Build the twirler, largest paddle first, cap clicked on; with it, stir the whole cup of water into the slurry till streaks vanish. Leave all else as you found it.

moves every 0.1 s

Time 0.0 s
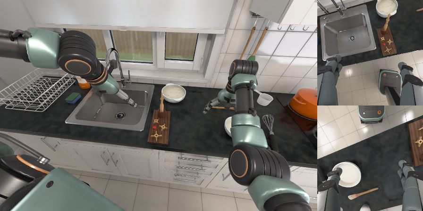C544 R576617354500600500410500544126t500425646i512574647m488574647e561584280 L461583345506590543592512462126t500575645i512426647m488426647e389508285 E526544

R500499498 L500499498
hold
hold
hold
R501499498
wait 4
Lt500499500i500501500m500501500
L500498498t500491500i500509500m500509500
L500497498t500488500i500512500m500512500
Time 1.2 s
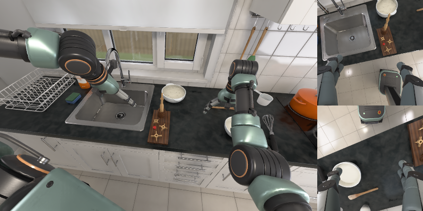C544 R576617354500600500410500544126t500425646i512574647m488574647e561584280 L461583345506590543592512462120t500569646i512432647m488432647e389508285 E526544

Lt500489500i500511500m500511500
Lt500492500i500511500m500511500
Lt500494500i500511500m500511500
Lt500494500i500511500m500511500
Lt500494500i500511500m500511500
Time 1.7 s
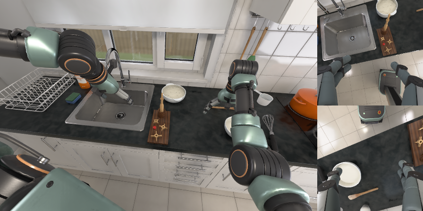C544 R576617354500600500410500544126t500425646i512574647m488574647e561584280 L461582345506590543592512462090t500557646i512449647m488449647e389508285 E526544

Lt500493500i500511496m500511496
L500498497t500492499i500511491m500511491
Lt500492500i500513485m500513485
L501498497t500491497i500512488m500512488
Lt500491492i500504493m500504493
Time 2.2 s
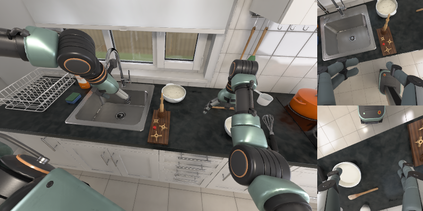C544 R576617354500600500410500544126t500425646i512574647m488574647e561584280 L461582344506590543592512462058t500544644i512469632m488469632e389508285 E526544

Lt500491489i500503497m500503497
Lt500488487i500502499m500502499
Lt500490494i500503499m500503499
Lt500492502i500508498m500508498
R500496498 L500496498t500503502i500501500m500501500
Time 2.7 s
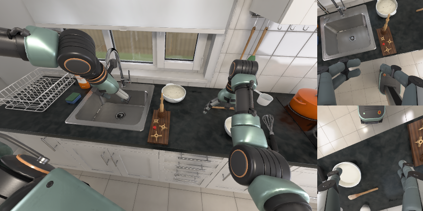C544 R576617354500600500410500544126t500425646i512574647m488574647e561584280 L461582344506590543592512462038t500529634i512474630m488474630e389507284 E526544

R500490498e501490501 L500490498t500501497e500492501
R501484498e501483500 L500484498t500500495i500497501m500497501e499486502
R501483498e501481500 L500483498t500500498i500499500m500499500e500484504
R500490498 L500490497t500495498i500506498m500506498e501489502
L500496498t500499499i500499500m500499500
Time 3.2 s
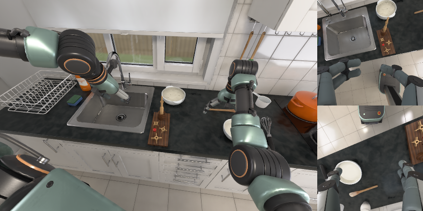C543 R576617354500600500410500544126t500425646i512574647m488574647e561584280 L461582344506590543592512462037t500529630i512475629m488475629e389508285 E526544

hold
hold
R501499498
hold
B501497501
B504490505
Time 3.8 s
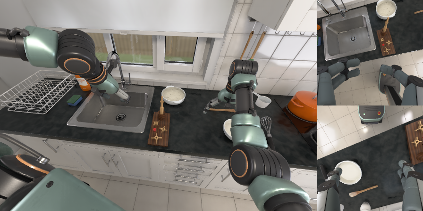C544 R576617354500600500410500544126t500425646i512574647m488574647e561584280 L461582344506590543592512462041t500529629i512472630m488472630e389508285 E526544

B508480510
B512471514
B515462517
B518455521
B521447525
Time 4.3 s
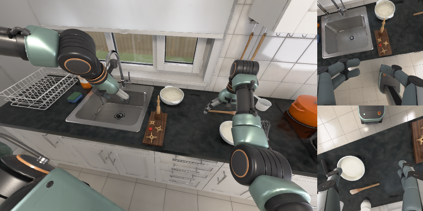C544 R577617354500600500410500544126t500425646i512574647m488574647e562584280 L462582344506590543592512462041t500529629i512472630m488472630e391506284 E526544

B523443528
B526437530
B527435532
B527434532
B528432533
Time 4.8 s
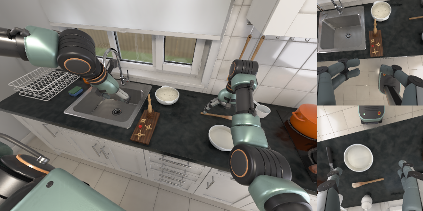C544 R576617354500600500410500544126t500425646i512574647m488574647e561584280 L461582344506590543592512462041t500529629i512472630m488472630e389507285 E526544

B528433532
B526437530
B524442528
B522446526
B520452523
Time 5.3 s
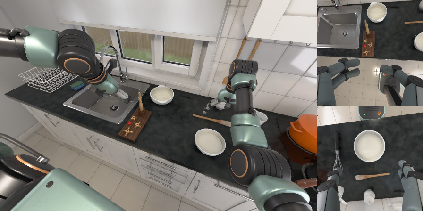C544 R575617354500600500410500544126t500425646i512574647m488574647e560584280 L461582344506590543592512462041t500529629i512472630m488472630e388508285 E526544

B516460519
B513467516
B509476512
B506486507
hold
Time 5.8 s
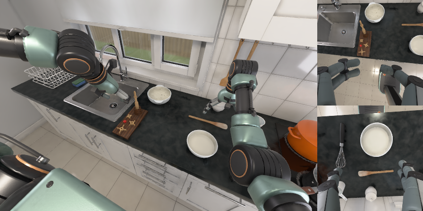C543 R575617354500600500410500544126t500425646i512574647m488574647e559584280 L461582344506590543592512462041t500529629i512472630m488472630e387508285 E526544

hold
hold
hold
hold
hold
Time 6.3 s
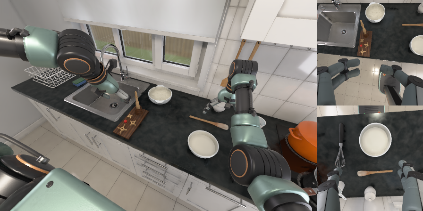C544 R576617354500600500410500544126t500425646i512574647m488574647e562584280 L461582344507590543592511462041t500529629i512472630m488472630e390508284 E526544

hold
hold
hold
hold
hold
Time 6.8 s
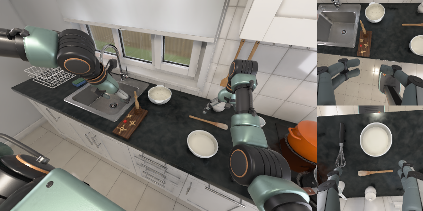C544 R576617354500600500410500544126t500425646i512574647m488574647e561584280 L461582344506590543592512462041t500529629i512472630m488472630e389508285 E526544

hold
L501499500501501501500
L500500503501503501500
L499500507501505501500
L498501511502506501500
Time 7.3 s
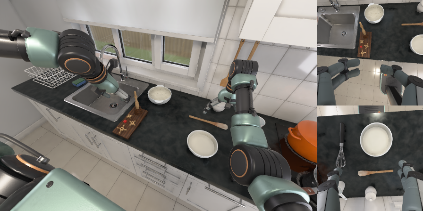C543 R576617354500600500410500544126t500425646i512574647m488574647e560584280 L461582346507590543590513458041t500529629i512472630m488472630e387511286 E526544

L496502515503507502500
L496503517503509502500
L496504519503510503500
L494506521504509504500
L492509522504509504500
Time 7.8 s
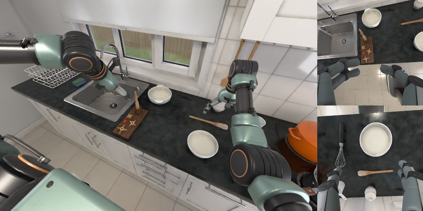C544 R576617354500600500410500544126t500425646i512574647m488574647e561584280 L459584356510588546582519446041t500529629i512472630m488472630e383523292 E526544

L491513523504510505500
L488517523503510505500
L486520522503508506500
L486523520502508506500e499545510
L485526518501507508500e500543505
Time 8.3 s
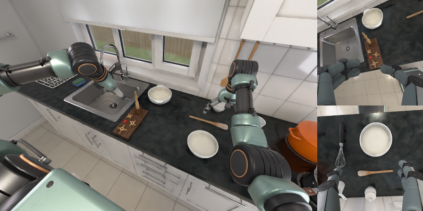C544 R576617354500600500410500544126t500425646i512574647m488574647e561584280 L453594369510587549570529434041t500529629i512472630m488472630e380549299 E526544

Re501498501 L486530514500507507500e503549505
L485533511499506507500e506549502
L485535507498506507500
L487532505497505507500
L489533501497504507500
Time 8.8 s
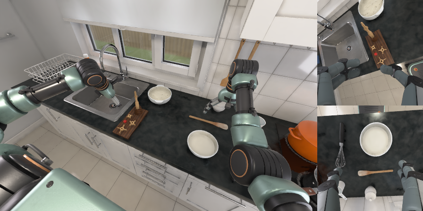C544 R576617354500600500410500544126t500425646i512574647m488574647e561584280 L446611376504589545558535426041t500529629i512472630m488472630e382570300 E526544

L491532499496504506500
L492529497496504506500
L494525495496504505500
L496520495497503504500
L497515496497502503500
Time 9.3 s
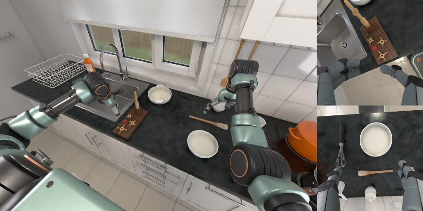C544 R576617354500600500410500544126t500425646i512574647m488574647e561584280 L442626375499592539549534420041t500529629i512472630m488472630e387587298 E526544

L498509496
L499503497
hold
L500499498
hold
hold
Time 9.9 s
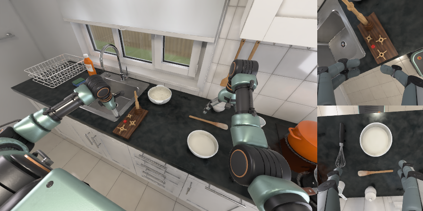C544 R576617354500600500410500544126t500425646i512574647m488574647e561584280 L442629375498593537548534419041t500529629i512472630m488472630e388590297 E526544

L500505498498500500500
L500513498496500500500
L500527499492500500500
L499540500489500500500
L500553500485500499500
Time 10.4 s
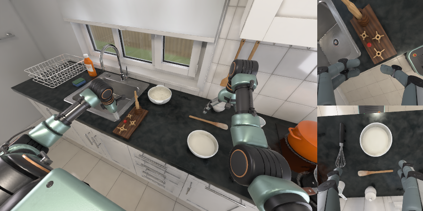C544 R576617354500600500410500544126t500425646i512574647m488574647e561584280 L442640375498596527548525416041t500529629i512472630m488472630e396601297 E526544

L500558500484500499500
L501556499484500499500
L501548499486500499500
L501534499491500500500
L500521498495500500500
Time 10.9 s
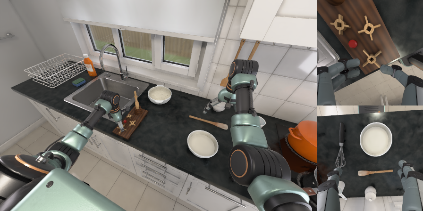C544 R576617354500600500410500544126t500425646i512574647m488574647e560584280 L442666375500600502549502413041t500529629i512472630m488472630e415615299 E526544

L500509498
hold
hold
L500498499500500500500
hold
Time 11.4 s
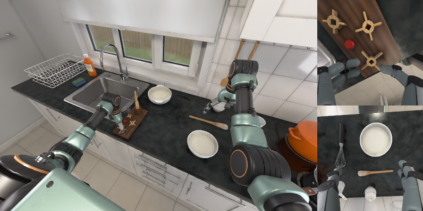C544 R575617354500600500410500544126t500425646i512574647m488574647e561584280 L442669375500600500549500413041t500529629i512472630m488472630e416615299 E526544

hold
hold
hold
L501502499
L502505499
L502510500
